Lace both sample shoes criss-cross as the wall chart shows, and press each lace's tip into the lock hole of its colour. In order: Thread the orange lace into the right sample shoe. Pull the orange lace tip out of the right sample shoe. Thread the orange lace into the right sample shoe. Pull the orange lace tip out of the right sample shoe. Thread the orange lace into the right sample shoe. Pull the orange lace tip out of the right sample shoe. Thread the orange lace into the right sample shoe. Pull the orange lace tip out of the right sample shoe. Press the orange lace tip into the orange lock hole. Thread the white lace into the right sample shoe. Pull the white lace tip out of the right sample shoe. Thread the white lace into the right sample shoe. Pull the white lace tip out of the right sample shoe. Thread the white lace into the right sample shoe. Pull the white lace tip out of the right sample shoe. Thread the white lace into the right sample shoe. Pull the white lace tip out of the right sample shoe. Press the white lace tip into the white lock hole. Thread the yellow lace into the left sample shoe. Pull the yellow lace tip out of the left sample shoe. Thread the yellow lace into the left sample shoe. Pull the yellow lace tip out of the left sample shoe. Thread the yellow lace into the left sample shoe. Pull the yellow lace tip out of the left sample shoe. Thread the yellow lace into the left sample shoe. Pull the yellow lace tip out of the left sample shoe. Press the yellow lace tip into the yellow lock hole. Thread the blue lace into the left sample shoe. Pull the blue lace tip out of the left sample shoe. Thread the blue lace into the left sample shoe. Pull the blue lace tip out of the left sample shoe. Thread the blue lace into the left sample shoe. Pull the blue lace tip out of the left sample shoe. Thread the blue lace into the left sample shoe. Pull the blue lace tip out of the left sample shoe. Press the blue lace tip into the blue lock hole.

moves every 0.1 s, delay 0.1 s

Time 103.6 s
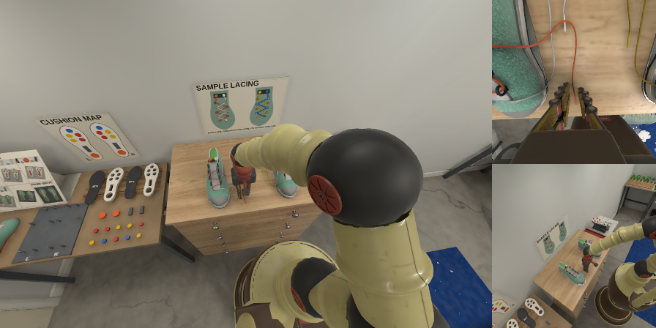C554 R494684346500600500599500517018e531542281

R502510498500493500500
R501509499
R501505499
R502502499500500501491
R502502499500500500491
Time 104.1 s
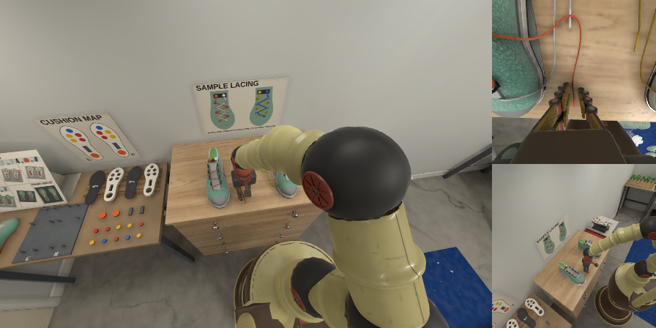C554 R494687346500600500597500524018e530543283

R502502499500500500491
hold
hold
R500502499500500500487
R501501499
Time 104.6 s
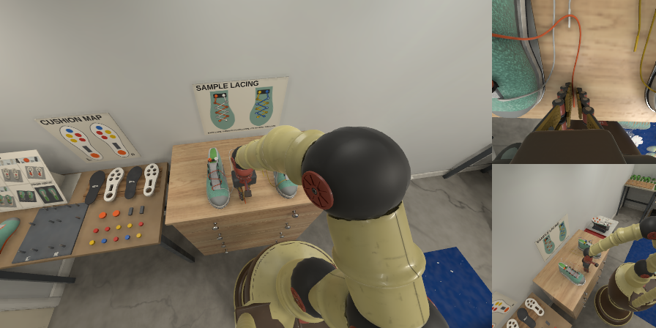C554 R494687346500600500597500525008e530543283

hold
hold
hold
hold
hold
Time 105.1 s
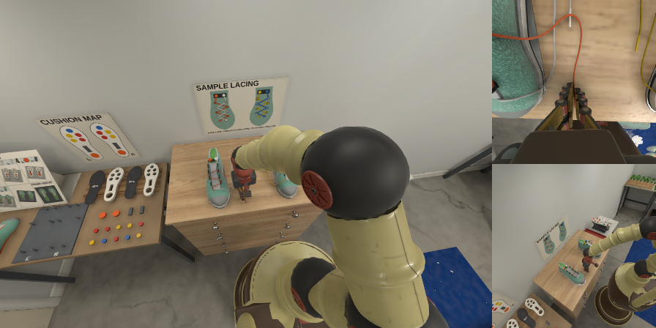C554 R494687346500600500597500525002e530543283

hold
R501490500500502500500
R499479501501505500500
R495471505503516499500
R492472508505526498500
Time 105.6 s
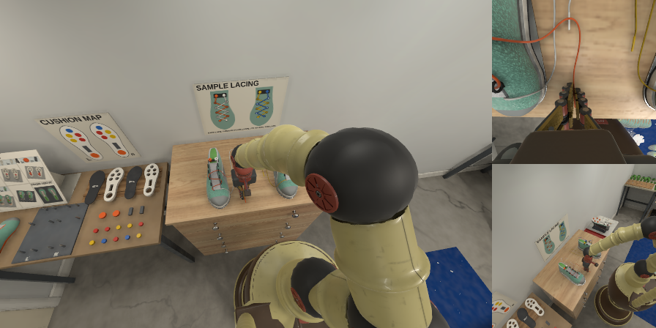C554 R494682346500600501598500520002e532541279

R489473511506532498500
R488475511507534498500
R488475511507534499500
R489475511508534500500
R490476512509534501500
